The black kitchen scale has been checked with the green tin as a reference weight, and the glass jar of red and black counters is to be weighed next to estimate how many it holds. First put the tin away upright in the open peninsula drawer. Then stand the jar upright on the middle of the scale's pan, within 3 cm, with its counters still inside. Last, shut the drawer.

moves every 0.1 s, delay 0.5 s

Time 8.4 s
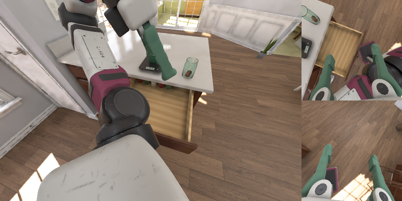C550 R590538194568573506513496401100e537503134 L504532307542590509530495405100e449518339

hold
L501502507501498502500
L502504517502495505500
L504507528503493509500
L504510536504491511500
L504512542504489512500
L505513547504488512500
L504513549503488511500
L503513550503489508500
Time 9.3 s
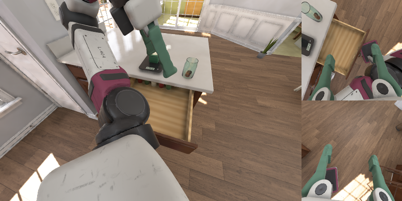C550 R590538194568573506513496401100e537503134 L505534313537592512535498406100e449518339

L502514551502489506500
L501514551501488505500
L499515550500488503500
L497514548500489501500e506513509
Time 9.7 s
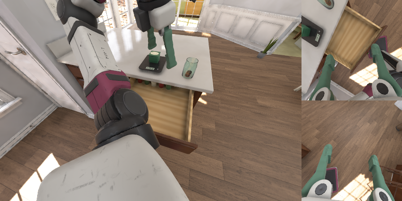C550 R590538194568573506513496401100e537503134 L507539331517596520549510413100e449517338

L498515549500489499500e503506504
L497515549501489497500e501502502
L496515550501490495500e503511506
L497514550502490493500e506523511
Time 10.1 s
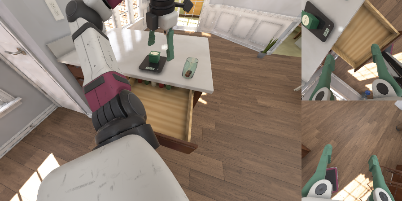C550 R590538194568573506513496401100e537503134 L507546354504597522562515423100e452518340

L499515550503490491500
L500516551504491491500
L500516551505491491500
L500516550506491491500
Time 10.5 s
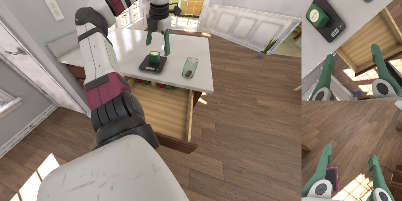C550 R590538194568573506513496401100e537503134 L506553375503598521574512434100e454522343

L500516550507491492500
L500517551508491493500
L501519547509491495500
L501520542508492497500
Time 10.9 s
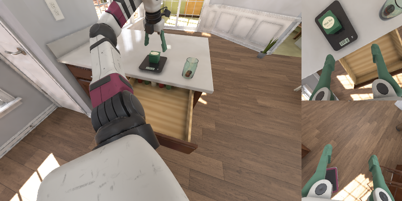C550 R590538194568573506513496401100e537503134 L505560397512596524584503445100e457533348

L501519535507493499500
L501518527506494500500
L501512517505496501500
L500505508
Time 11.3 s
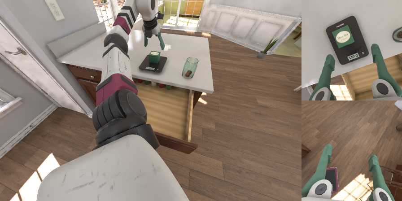C550 R590538194568573506513496401100e537503134 L504568418519592534590497457100e465541352

L500500502
hold
hold
hold
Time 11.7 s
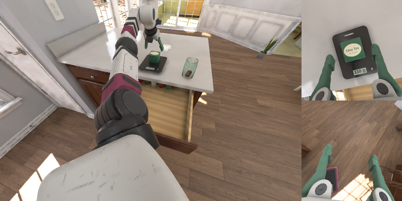C550 R590538194568573506513496401100e537503134 L504577431517589542594499465100e474544354

L504514503500498500500
L506527506501497500500
L504531505500497500500
L502528503
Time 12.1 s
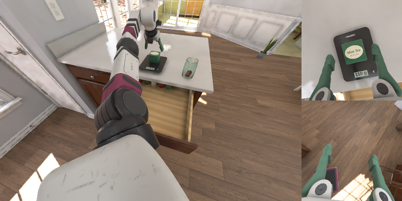C550 R590538194568573506513496401100e537503134 L504577433516588544594500466100e475545355

L500522501
L500516499
L500508499
hold
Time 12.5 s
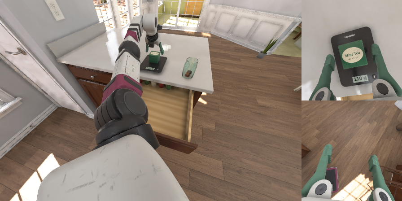C550 R590538194568573506513496401100e537503134 L506585434514588545595500469100e477547355

L500500500
hold
L500500500500500500460
L500500500500500500460
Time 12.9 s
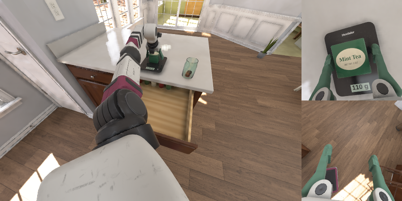C550 R590538194568573506513496401100e537503134 L506594434514588545595500470100e477552355

L500500500500500500460
hold
L500499500500500500460
L500499500500500500460
L500500500500500500490
L500500499500500500490
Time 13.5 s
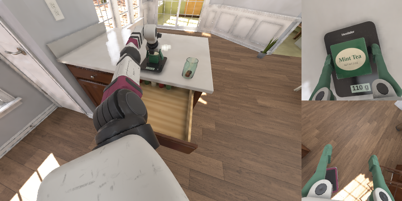C550 R590538194568573506513495401100e537503134 L506594435514588545595500470099e477553355

L500498499500500500490
L500488496
L501478492501498500500
L505475482500497500500
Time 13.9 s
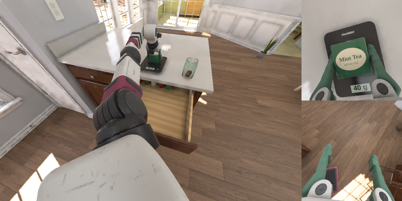C550 R590538194568573506513495401100e537503134 L506594435514588545595500470079e477553355

L509477472499496500500
L512484465499495500500
L513492461499495499500
L513498457499495499500
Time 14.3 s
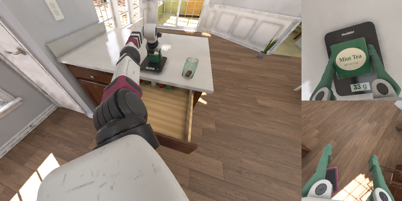C550 R590538194568573506513495401100e537503134 L506593434514588545595500470079e476552355

L512501454499494500500
L511502451499495500500
L511502447498496500500
L510503446
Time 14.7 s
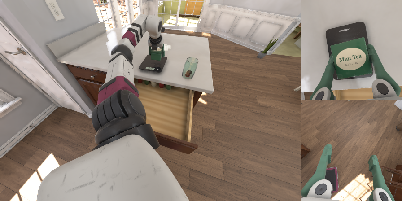C550 R590538194568573506513495401100e537503134 L509583425511588546597501475079e467551353

L508505447
L507508447499502499500
L507513449499505499500
L506522453498508500500
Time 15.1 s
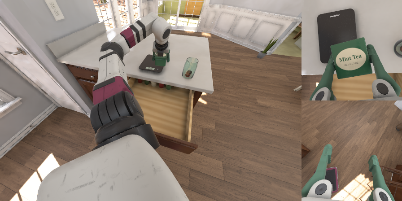C550 R590538194568573505513495401100e537503134 L515583406508588548599500483079e459547351

L505532459498509500500
L503541470499508500500
L502547479499507500500
L501549487499504500500
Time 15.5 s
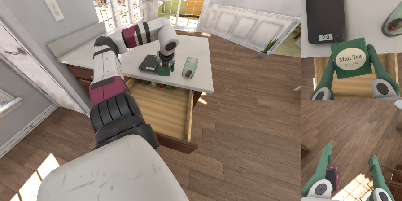C550 R590538194568573505513495401100e537503134 L519585380507588548599500485079e456542350

L499547493500502500500
L499542497
L500535498
L500529499
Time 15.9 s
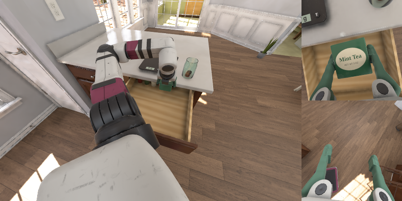C550 R590538194568573506513496401100e537503134 L521599362513588546596500473079e456552350

L500522499
L500512499
hold
hold
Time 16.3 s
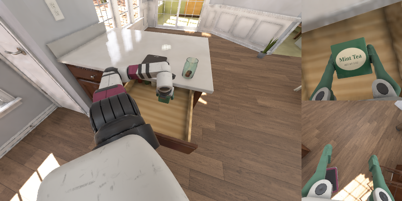C550 R590538194568573506513495401100e537503134 L521620359515588545595500469079e454574345

hold
hold
L500507500
L500515500
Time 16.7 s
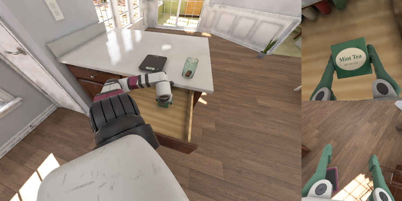C550 R590538194568573506513496401100e537503134 L521630358515588545595500469079e453584341

L499515500
L499512500
L500509500
L500506499
L500503499
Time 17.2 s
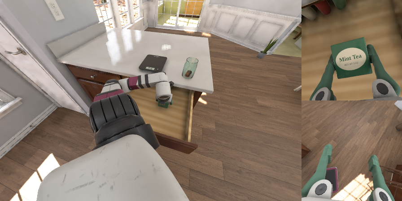C550 R590538194568573506513496401100e537503134 L521631358515588545595500469079e453585340

hold
hold
hold
L500502500500499500521
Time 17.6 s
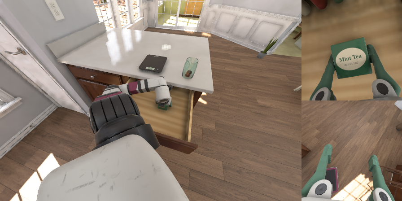C550 R590538194568573506513495401100e537503134 L521637359515588545595500469079e453590337

hold
hold
hold
hold
hold
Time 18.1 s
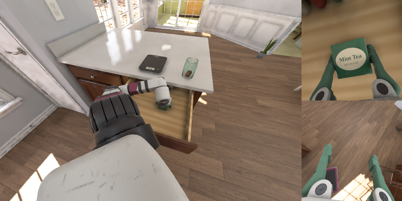C550 R590538194568573506513496401100e537503134 L521637359515588545595500469079e453590337

L500493500
L500481500
L500468500
L501459501500501501500
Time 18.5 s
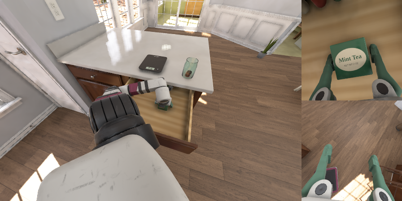C550 R590538194568573506513495401100e537503134 L521638358514588545595500469097e453591336

L503454502500502502500
L505452504500503503500
L509452507500505504500
L512453510501507504500
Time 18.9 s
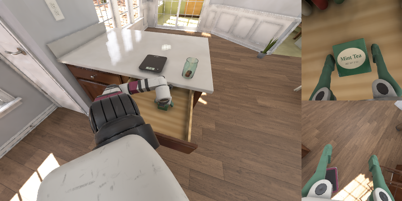C550 R590538194568573506513496401100e537503134 L521634358514588545595500470100e453588338

L515455513501508503500
L518457515500509502500
L521459518499510500500
L523461520500510499500
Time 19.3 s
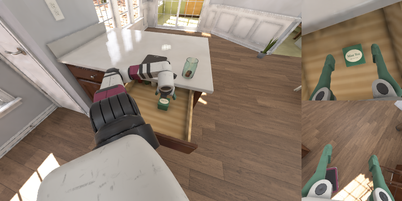C550 R590538194568573506513495401100e537503134 L522617359514588545595502467100e457571348

L526464522500510498500
L529466524499511497500
L530470527500511496500
L532474529501510495500
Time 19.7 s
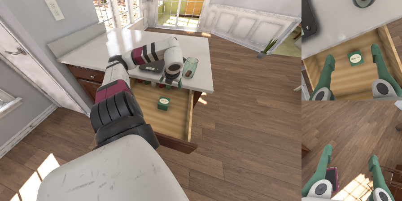C550 R590538194568573506513495401100e537503134 L528594364515589544589507456100e464559352

L532480529501509496500
L531488527501509497500
L528495523501508499500
L523501518500506500500
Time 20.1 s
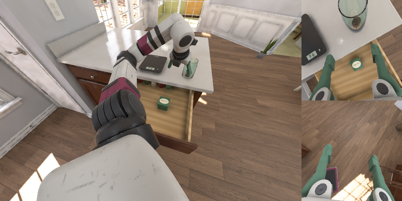C550 R590538194568573506513496401100e537503134 L539578374523589539582504442100e474557354

L515504512500504501500
hold
hold
L500500500
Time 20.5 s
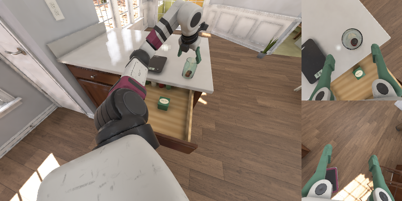C550 R590538194568573506513496401100e537503134 L553569386533588534572499431100e488556354

hold
L502507501
L505518502
L506526503
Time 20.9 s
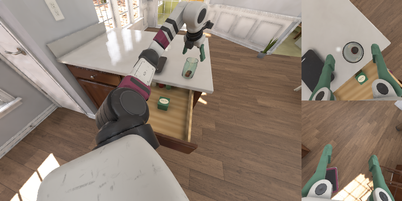C550 R590538194568573506513495401100e537503134 L559570391534589531568500427100e496555353

L504528503
L502526502
L501522500
L500518499
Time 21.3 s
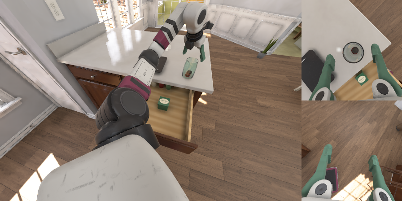C550 R590538194568573506513496401100e537503134 L560571392535588532568500427100e496556354

L500515499
L500510500
hold
hold
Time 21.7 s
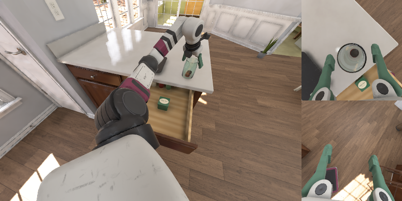C550 R590538194568573506513495401100e537503134 L561582393534588532568500427100e495562353

hold
L499500500500500500460
L499500500500500500460
L500500500500500500460
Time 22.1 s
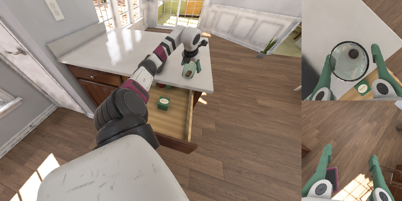C550 R590538194568573506513496401100e537503134 L562589393535588532568500427100e494566352

hold
L500500500500500500460
L500500500500500500460
L500500499500500500460
L500500499500500500490
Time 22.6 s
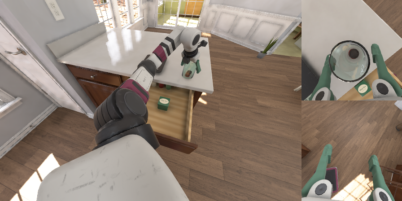C550 R590538194568573506513496401100e537503134 L561589393535588532568500427100e494566352

L500500500500500500490
L500500500500500500490
L500494500
L500484500
